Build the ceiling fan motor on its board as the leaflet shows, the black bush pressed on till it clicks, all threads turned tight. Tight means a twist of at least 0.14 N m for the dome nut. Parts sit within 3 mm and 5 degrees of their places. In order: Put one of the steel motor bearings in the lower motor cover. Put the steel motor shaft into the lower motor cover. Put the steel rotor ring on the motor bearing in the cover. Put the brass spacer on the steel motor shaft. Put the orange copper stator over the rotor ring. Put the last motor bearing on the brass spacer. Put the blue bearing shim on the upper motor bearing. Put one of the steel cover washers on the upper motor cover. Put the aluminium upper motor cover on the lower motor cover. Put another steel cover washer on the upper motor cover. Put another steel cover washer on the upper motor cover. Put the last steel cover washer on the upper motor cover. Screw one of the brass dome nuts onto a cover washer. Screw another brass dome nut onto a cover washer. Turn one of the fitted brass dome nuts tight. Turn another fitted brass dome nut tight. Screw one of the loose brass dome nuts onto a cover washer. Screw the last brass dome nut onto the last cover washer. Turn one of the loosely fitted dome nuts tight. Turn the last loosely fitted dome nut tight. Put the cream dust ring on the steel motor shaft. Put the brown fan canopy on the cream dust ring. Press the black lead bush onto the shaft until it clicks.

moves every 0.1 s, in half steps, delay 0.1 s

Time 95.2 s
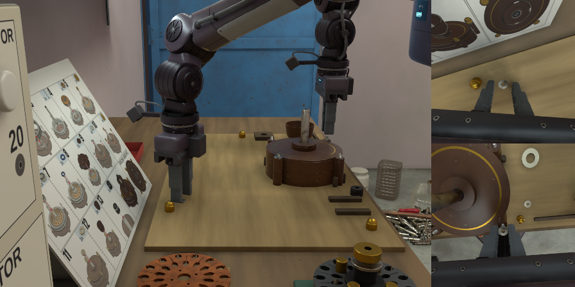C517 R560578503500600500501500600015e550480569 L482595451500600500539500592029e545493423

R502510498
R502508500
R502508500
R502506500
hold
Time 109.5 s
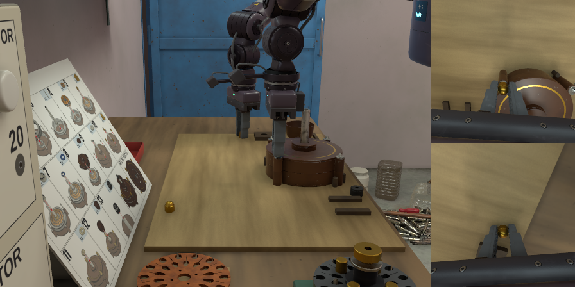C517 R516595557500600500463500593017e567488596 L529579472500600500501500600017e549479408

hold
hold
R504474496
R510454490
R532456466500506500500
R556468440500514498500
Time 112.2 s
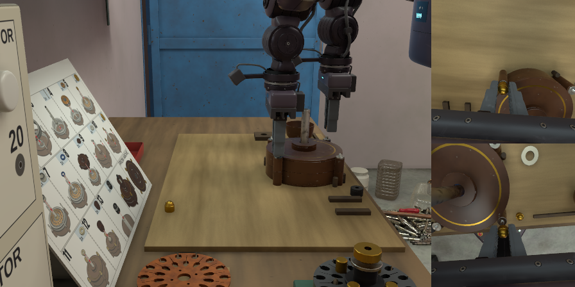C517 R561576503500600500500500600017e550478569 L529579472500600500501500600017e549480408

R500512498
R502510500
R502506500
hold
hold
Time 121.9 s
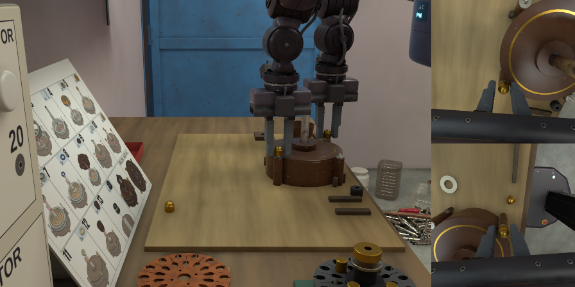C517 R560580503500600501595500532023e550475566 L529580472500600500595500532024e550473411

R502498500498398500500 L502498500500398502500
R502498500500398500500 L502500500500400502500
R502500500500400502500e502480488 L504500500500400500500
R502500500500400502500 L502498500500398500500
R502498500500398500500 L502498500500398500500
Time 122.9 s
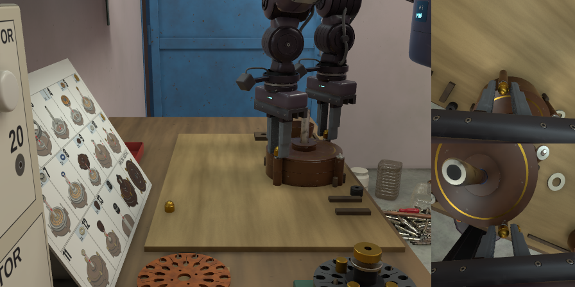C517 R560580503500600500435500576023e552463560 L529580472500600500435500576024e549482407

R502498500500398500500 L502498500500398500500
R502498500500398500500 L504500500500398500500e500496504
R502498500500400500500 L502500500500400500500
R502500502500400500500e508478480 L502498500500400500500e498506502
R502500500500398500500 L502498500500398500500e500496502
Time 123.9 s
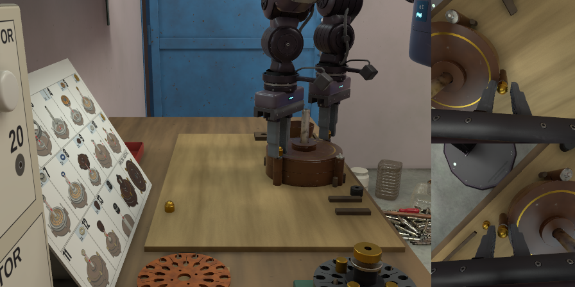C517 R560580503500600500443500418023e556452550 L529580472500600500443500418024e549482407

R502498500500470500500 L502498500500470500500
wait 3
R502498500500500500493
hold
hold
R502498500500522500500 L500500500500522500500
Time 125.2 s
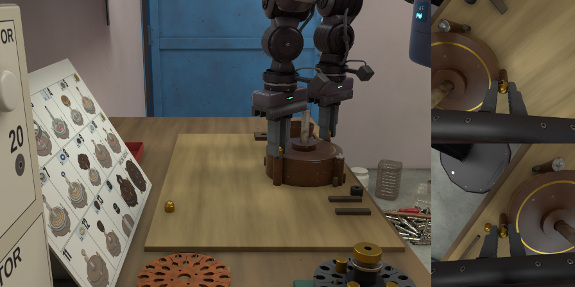C517 R560580503500600500414500449016e555456554 L529580472501600500414501448016e549479408

R502498500500600500500 L502500498498602502500
R502498500500602500500 L502500498500602502500
R502498500500602500500 L502500498500602500500e502476518
R502498500500600500500 L500500498500602500500
R502498500500600500500e496516512 L500500498500602500500
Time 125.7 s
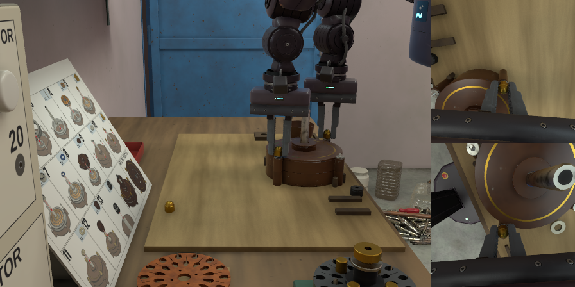C517 R560580503500600500406500534016e553461558 L529580472500600500406500533016e549473411

R502498500500602500500 L500500498500602502500
R502498500500602500500 L500500498500602502500e506468522
R502498500500600500500 L500500498498602502500
R502498500500602500500 L500500498500602502500e500494508
R502498500500602500500 L500500498500602500500e498504500
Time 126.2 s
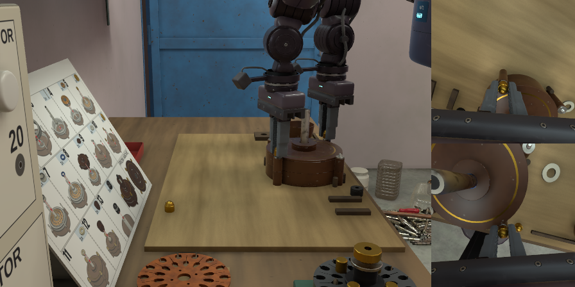C517 R560580503500600499485501599016e551468563 L529580472500600500485500599016e551466416

R502498500502600500500 L500500498500600500500e498504502
R502498500500600500500 L500500498500600502500e500500502
R502498500500602500500 L500500500500602502500e498504502
R502498500500602500500 L500500500500602500500e498506498
R502498500500602500500 L500500500500602500500e498504502
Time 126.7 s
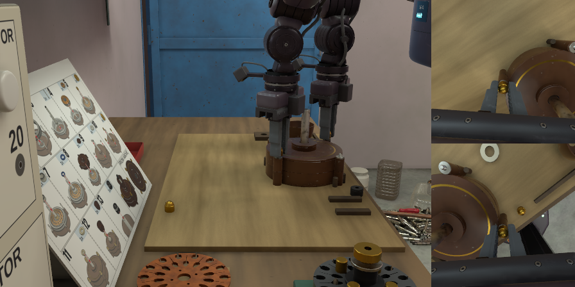C517 R560580503500600500573500568016e550474566 L529580472500600500573500568016e551466416

R502498498500602500500 L500500500500602500500e498502500
R502498498500600500500 L500500500500600500500e500498502
R502498498500600500500 L500500500500602500500e500500502
R502498498500602500500 L502500500500602500500e500498502
R502498498500602500500 L502500500500600500500e498502502
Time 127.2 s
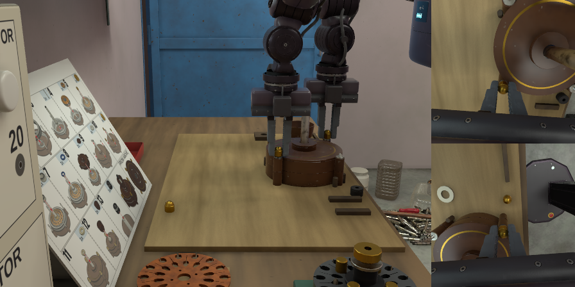C517 R560580503500600500597500477016e550479568 L529580472500600500597500477016e551465416

R502498498500600500500 L502500500500602500500e498502502
R502498500500598500510 L502500500500598500510
R502498500500580500508 L502500500500580500508
R502498500500552500500 L502500500500554500500
R502498500500508500500e500496504 L502500500500508500500
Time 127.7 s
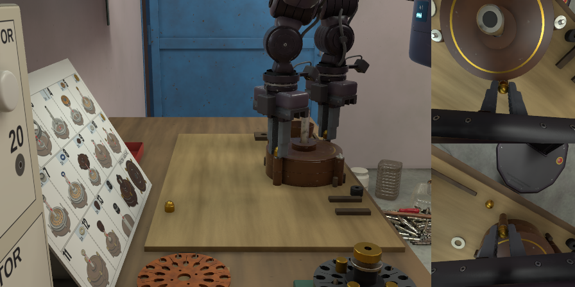C517 R560580503500600501551500414016e549483569 L529580472500600500551500414016e551464418

R502500500500466500500e500488500 L502498500500464500500
R502500498500430500500 L502498498500430500500
R502498498500408500500 L504500498500408500500
R504498500500400500500e502480494 L502498500500400500500
R504500500500398500500 L502498500500398502500
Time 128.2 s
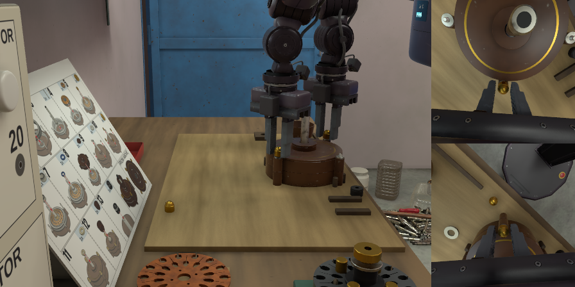C517 R560580503500600500585500447024e550480568 L529580472500600500585500447024e550468414

R502498500500398500500 L502498500500398502500
R502498500500398500500e502480492 L502500500500400500500e494526488
R502500500500400500500 L502500500500400500500
R502500500500400500500 L502498500500398502500
R500498500500398500500e504476490 L502498500500398502500
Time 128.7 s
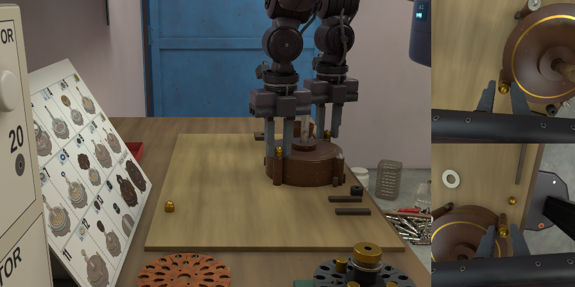C517 R560580503500600500595500532024e550476566 L529580472500600500595500532024e549474411

R502498500500398500500 L502500500500400500500e498520492
R502498498500400500500 L504500500500400500500
R502498500500400500500 L502498500500398500500
R502500500498398500500e504480492 L502498500500398500500
R502500500498398500500 L502498500500400500500e498508502
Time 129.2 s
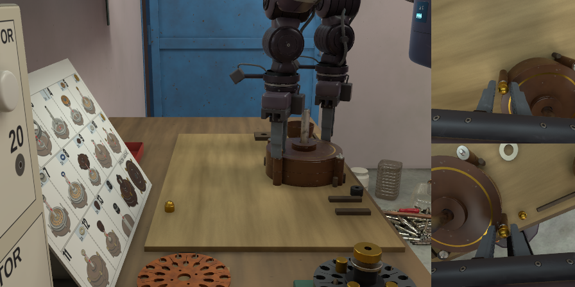C517 R560580503500600500517500599024e551468563 L529580472500600500516500599024e549482407

R502498500500398500500 L502500500500400500500e498500506
R504498500500400500500 L502500500500398502500
R502498500500400500500 L502498500500398502500e500498502
R502500500500398500500 L504498500500398500500
R502498500500398500500 L502498500500400500500e498500508
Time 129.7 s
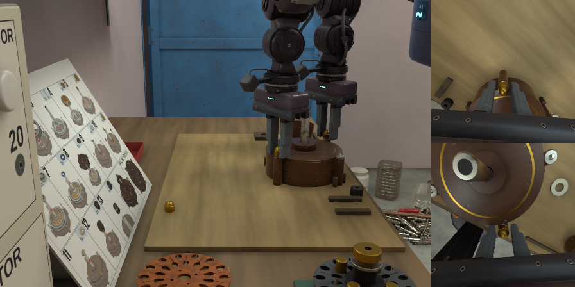C517 R560580503500600500428500569024e552463559 L529580472500600500427500569024e549483407

R502498500500398500500 L502500500500400500500e498496508
R502500500498400500500 L502498500500398500500
R502500502498400500500e510478486 L502498500500398500500e500500502
R502498500500398500500 L502500500500398500500e500494502
R502498500500398500500 L502498500500400500500e500496502
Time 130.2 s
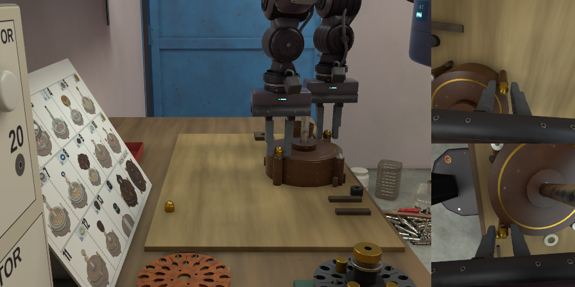C517 R560580503500600500401500488024e554458555 L529580472500600500401500488024e549482407

R502498500500400500500 L502498500500400500500e500498500
R502498500500402500485 L502498500500402500485
R502500500500420500500 L504500500500420500500
R502500500500444500500 L502500500500444500500
R502498500500470500500 L502498500500470500500
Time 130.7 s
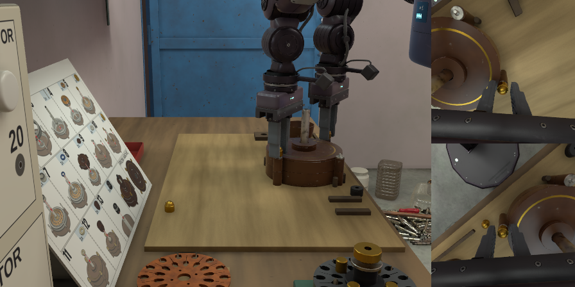C517 R560580503500600500449500414022e557452550 L529580472500600500448500414024e549484407

L502498500
hold
hold
hold
hold
R500498500500522500500 L502498498500522500500e500488502
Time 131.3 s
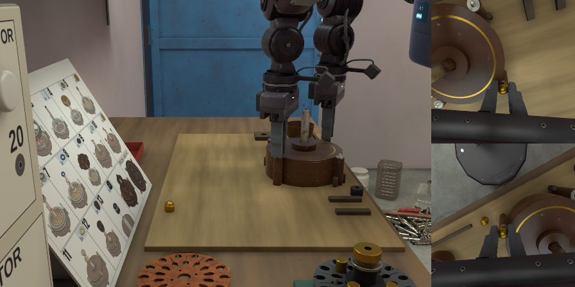C517 R560580503500600500460500408016e557452549 L529580472500600500460500408016e549485406

R500498500500548500500 L502498498500546500500
R502498500500572500500 L500498500500572500500
R502498500500592500500e492518518 L500498500500592500500
R502498500500600500500 L500498500500600500500
R502498500500600500500 L500498500500602500500e500474514
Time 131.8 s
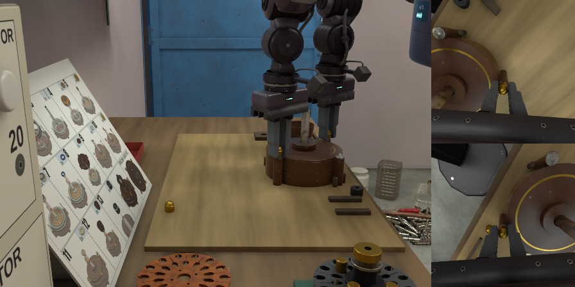C517 R560580503500600500414500449016e555455552 L529580472501600500415501448016e549482407

R502498500500600500500 L502498500500602500500
R502498500500602500500 L502498500500602502500
R502498500500602500500e494522516 L502498500500604502500e502472516
R502498500500602500500 L502498500500602500500
R502498500500600500500 L502498500500602500500
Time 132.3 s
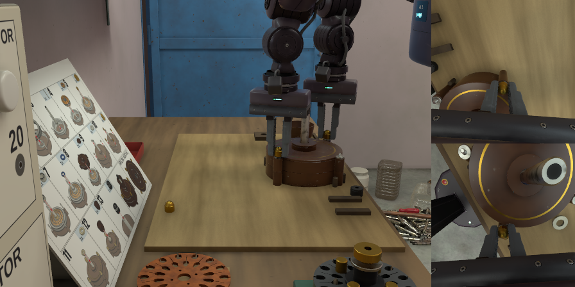C517 R560580503500600499414500551016e553462559 L529580472500600500414500551016e549473411

R502498500500600500500 L502498500500602500500e504474518
R502498500500602500500e496518510 L502498500500600500500
R502498500500602500500 L502498500500600500500
R502498500500602500500 L502498500500602500500
R502498500500602500500 L502498500500602500500e502492506
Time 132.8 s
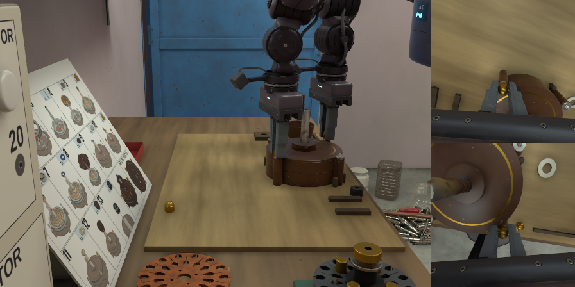C517 R560580503500600500495500600016e551468563 L529580472500600500494500600016e551466416

R502498500500600500500 L502498498500602500500e498506498
R502498500500600500500 L502498498500600500500
R502498498500602500500e496518508 L502498498500600500500e500502500
R502498498500602500500 L502498498500602500500
R502498498500600500500 L502498498500602500500e500502500
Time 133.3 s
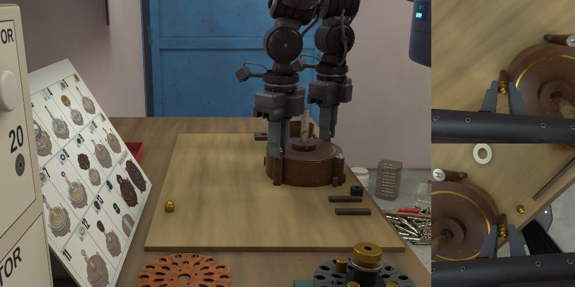C517 R560580503499600500580500560016e550474565 L529580472500600500580500560016e551465416

R502498498500600500500 L502498498500600500500e498504498
R502498498500602500500 L502498498500600500500e498504500
R502498498500602500500 L502498498500602500500e500500502
R502498498500602500500 L502498498500602500500e498506500
R502498498500602500500 L502498498500602500500
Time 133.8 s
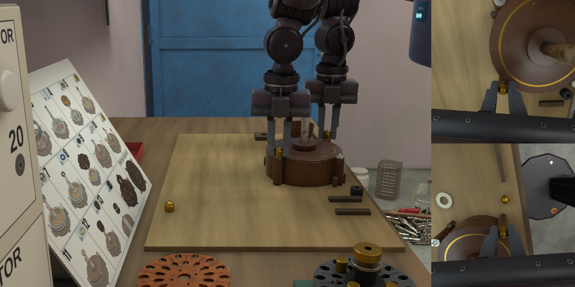C517 R560581503500600500597500477016e550479567 L529580472500600500597500477016e551466416

R502498498500602500500e500518508 L500498498500602500500
R502498498500598500510 L500498498500598500510
R502498498500578500508 L500498498500578500508
R502498498500552500500e500506504 L500498498500552500500
R502498498500508500500 L500498498500510500500
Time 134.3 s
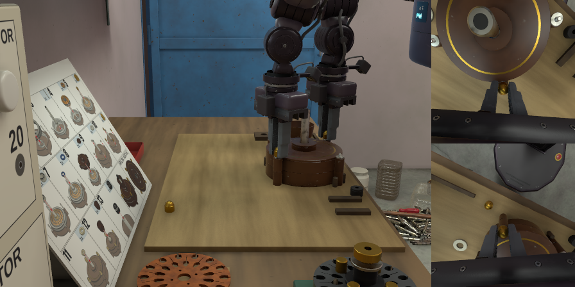C517 R560580503500600500543500410026e549484569 L529580472500600500544500410024e552461419

R502500500500464500500 L502498500500466500500
R502500500500430500500 L504500500500430500500
R504498500500408500500e500482498 L502500500500408500500
R504498500500400500500 L502498500500400500500
R502500500500400500500e502480490 L504498500500398500500
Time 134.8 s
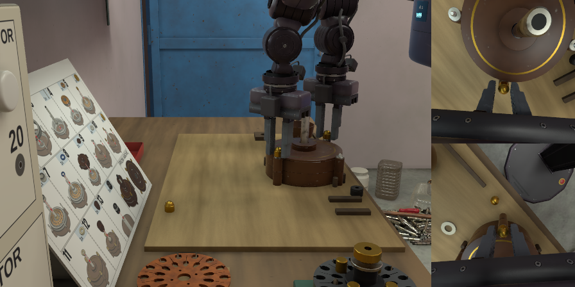C517 R560580503500600500590500456024e550480568 L529580472500600501590500456024e551466415

R502500500500400500500 L502500500500398502500
R502498500500398500500 L502498498500400500500
R502498500500398500500e502476492 L502498500500400500500
R502498500500398500500 L502500500498398500500
R502498500500400500500 L502500500498398500500
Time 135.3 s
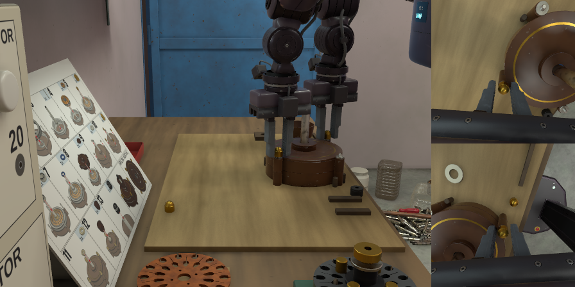C517 R560580503500600500587500550024e550474565 L529580472500600500587500550024e549475411

R502500500500400500500 L502498500500398500500e496524494
R502498498498398500500 L502498498500400502500
R502498500500398500500e504476490 L504500500500400502500
R502500500500400500500 L504500500500400500500
R502500500500400500500 L502498498500398500500
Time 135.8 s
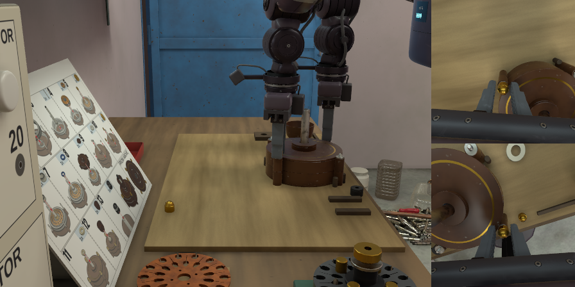C517 R560580503500600500517500599024e551470563 L529580472500600500517500599024e549480408

R502498500500398500500e506476486 L502498500500398500500e496512498
R502498500500398500500 L502498502500400500500e498496508
R502498500498400500500 L502498500500400500500
R502498500498400500500 L502500500500398500500e500494502
R502500500500398500500 L502500500500398500500
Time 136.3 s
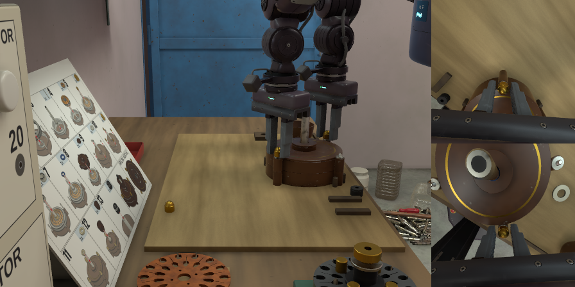C517 R560580503500600500421500562024e552463559 L529580472500600500421500561024e549482407

R502498502500398500500 L502498500498400500500e498498506
R502498500500398500500 L502498500500398500500e498498508
R502500500500400500500 L502498500500398500500
R502500500500400500500e510478482 L502500500500400500500e498500502
R502498500500400500500 L502500500500400500500
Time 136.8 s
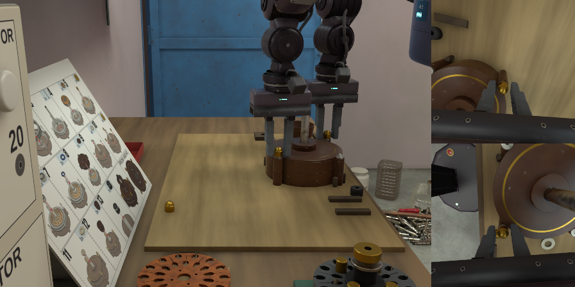C517 R560581503500600500405500469024e554457554 L529581472501600500405500469024e549483407

R502498500500398500500 L502496500500398500500e500506498
R502498500500402500485 L502498500500402500485e500492502
R502498500498420500500 L502500500500420500500
R502500502500444500500 L504500500500444500500
R502500500500470500500 L502498500500470500500
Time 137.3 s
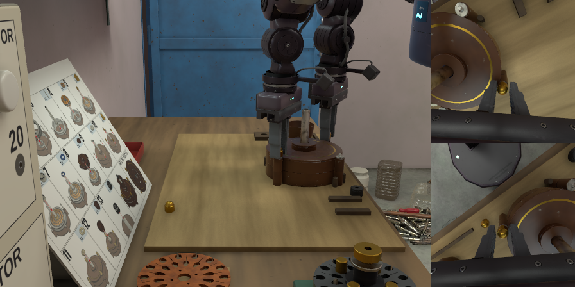C517 R560580503500600500457500410024e557452549 L529580472501600500457501410017e549484407

hold
hold
hold
hold
R502498500500522500500 L500498500500522500500
R502498500500548500500 L500498500500548500500e498488512
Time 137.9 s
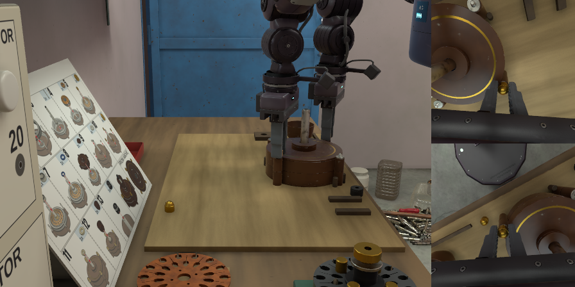C517 R560581503500600500454500411016e557452550 L529580472501600500455501411017e549484407

R502498500500572500500 L500498500500574502500
R502498500500590500500e492518516 L500498500500592502500e500476512
R502498498500598500500 L500498500500600500500
R502498498500602500500 L500498500500602500500
R502498498500602500500 L500498500500604502500e502474514
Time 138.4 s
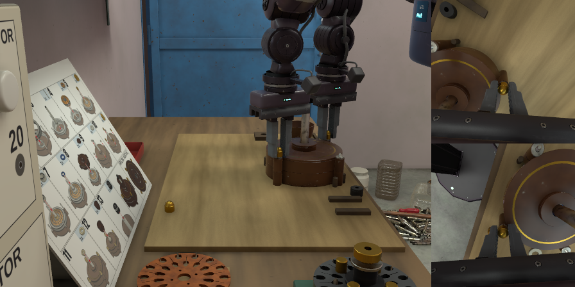C517 R560581503500600500406500466016e555456553 L529580472501600500406501465017e549479409

R502498498500602500500e492522518 L502498500500604502500
R502498498500602500500 L502498500500602500500
R502498498500602500500 L502498500500602500500
R502498498498600502500e494520516 L502498500500602500500e504472518
R502498498500600502500 L502498500500602500500
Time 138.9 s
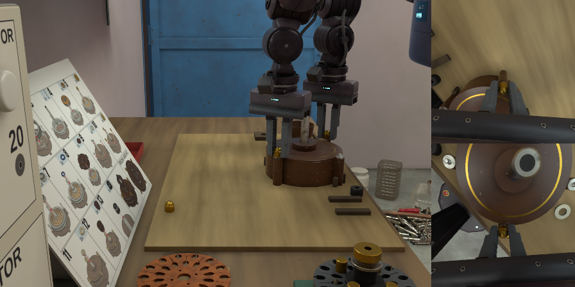C517 R560581503500600500425500567016e552464559 L529580472500600500425500567017e550470413

R502498500500602500500 L502498500500602500500
R502498500500602500500e496522516 L502498500500602500500
R502498500500600500500 L502498500500600500500e502492508
R502498500500600500500 L502498500500600500500e498506498
R502498500500602500500 L502498498500602500500
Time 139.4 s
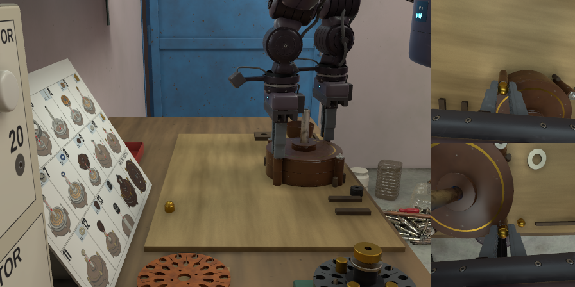C517 R560581503500600500504500600016e551468562 L529581472500600500504500600017e551466416

R502498500500602500500 L502498498500602500500e500500502
R502498500500602500500e498518508 L502498498500602500500e500504498
R502498500500602500500 L502498498500600500500e498508496
R502498500500602500500 L502498498500600500500
R502498500502600500500 L502498498500602500500e498502500
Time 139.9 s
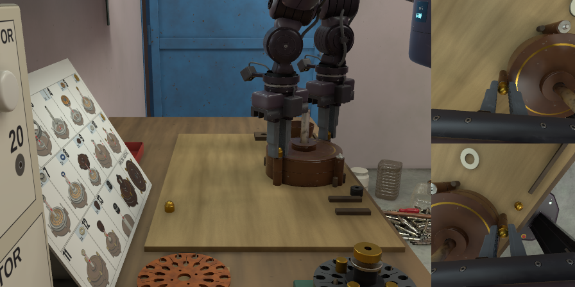C517 R560581503500600500590500543016e550475566 L529581472500600500590500544017e551466416

R502498500502600500500 L502498498500602500500
R502498500500602500500 L502498498500602500500e500500502
R502498500500602500500e500516508 L502498498500600500500
R502498500500600500500 L502498498500600500500e498504500
R502498500500602500500 L500498498500602500500
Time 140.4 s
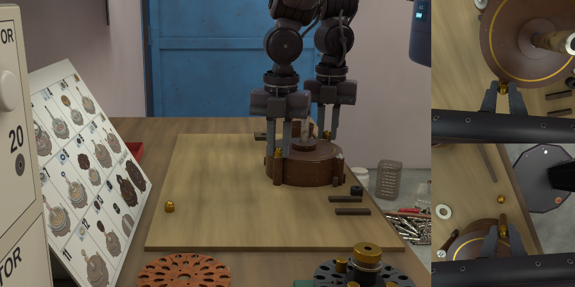C517 R560581503500600500591500458016e550480568 L529581472500600500591500459017e551465416

R502498500500598500510 L500498498500598500510
R502498500500580500507 L500498498500580502507
R502498500500554500500e500504502 L500498498500554502500
R502498500500508500500 L500498498498508500500
R502498500500464500500 L502498500500464500500
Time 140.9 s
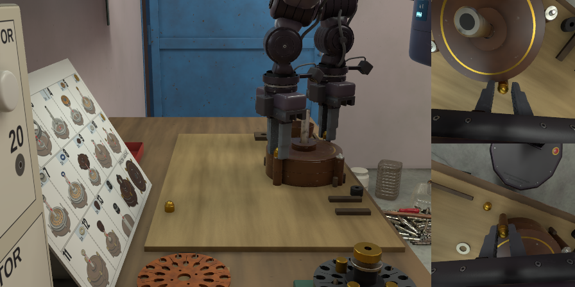C517 R560581503500600500543500410023e549484569 L529580472500600500543500410027e552462418

R502498500500430500500 L504498500500430500500
R504498498500408500500e500486494 L504498500500408500500
R504500498500400500500 L502500500500400500500
R502500498500398500500e502478488 L502500500500400500500
R502498500500398500500 L502498500500400500500
